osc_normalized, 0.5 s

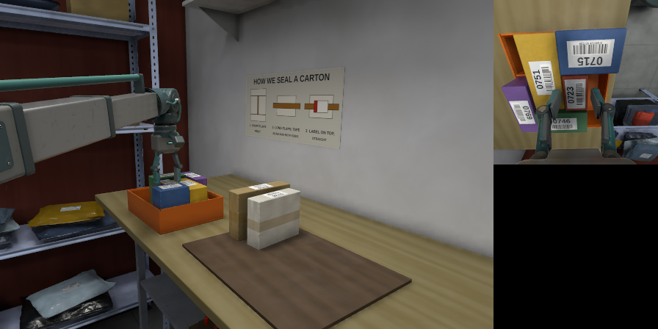R 677 544 974, 0 -1 -100, -100 -1 0, 52. Base. Camera 283 -345 1203, 60 77 -19, 79 -61 1

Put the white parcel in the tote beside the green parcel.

[0.045, -0.112, 0.377, 0.000, 0.000, -0.129, -0.03, 0.000, 0.000, 0.000]
